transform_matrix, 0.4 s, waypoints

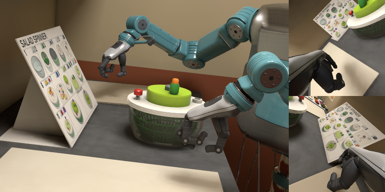R 340 -564 94, 0 1 -100, 100 -5 0, 25, tips 17 19 106, 17 75 108, 6 44 74. L 572 47 86, 0 0 -100, -57 82 0, 10, tips 18 -29 107, 18 -65 108, 7 -44 74. Base. Camera 1218 541 402, -67 -70 -25, -74 66 11
right matrix: 0.049 0.999 0.001 0.340 0.999 -0.049 0.006 -0.564 0.006 0.001 -1.000 0.094; gripper: 0.025; thumb: 0.017 0.019 0.106; index: 0.017 0.075 0.108; middle: 0.006 0.044 0.074
left matrix: -0.822 -0.570 0.003 0.572 -0.570 0.822 -0.002 0.047 -0.001 -0.003 -1.000 0.086; gripper: 0.010; thumb: 0.018 -0.029 0.107; index: 0.018 -0.065 0.108; middle: 0.007 -0.044 0.074
base: 0.000 0.000 0.000

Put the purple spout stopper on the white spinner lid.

right matrix: 0.484 0.875 0.005 0.317 0.875 -0.484 -0.003 -0.705 0.000 0.005 -1.000 0.102; thumb: 0.017 0.019 0.107; index: 0.017 0.074 0.108
left matrix: -0.822 -0.570 0.003 0.572 -0.570 0.822 -0.001 0.047 -0.002 -0.002 -1.000 0.085; thumb: 0.018 -0.030 0.107
base: 0.000 0.000 0.001
